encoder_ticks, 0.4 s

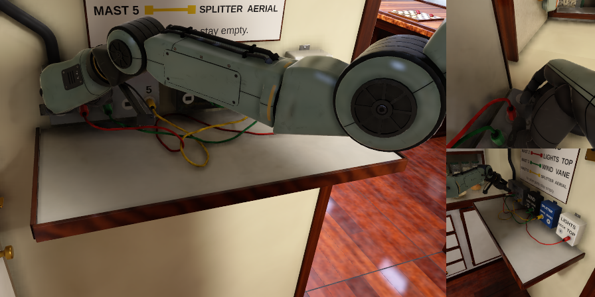R joints -20 36 56 -4 -36 -68, 855 240 78, 72 -38 -58, 37 92 -14, 14, tips 21 32 128, 24 78 131, 8 53 80, -13 51 70. Torso joints 760. Camera 160 463 415, 65 -55 -52, -62 -79 6
1818,2461,2686,2000,1641,1273,14,21,32,128,24,78,131,8,53,80,-13,51,70,760

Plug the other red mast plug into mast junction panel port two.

1761,2407,2821,1770,1557,1564,36,20,16,140,21,94,138,8,52,88,-13,48,79,760
